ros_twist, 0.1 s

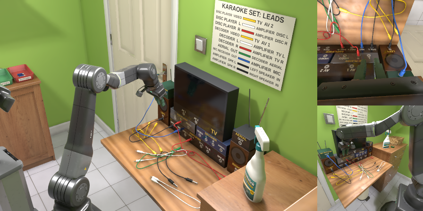R 701 75 1021, 39 -5 -92, 14 99 1, 19. Base. Camera -393 -850 1822, 66 57 -49, 65 -76 -1

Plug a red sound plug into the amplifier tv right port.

twist: {linear: {x: -0.130, y: -0.189, z: -0.135}, angular: {x: 0.00, y: 0.16, z: 0.19}}
gripper: {position: 0.019}
cmd_vel: {linear: {x: 0.000, y: 0.000}, angular: {z: 0.00}}
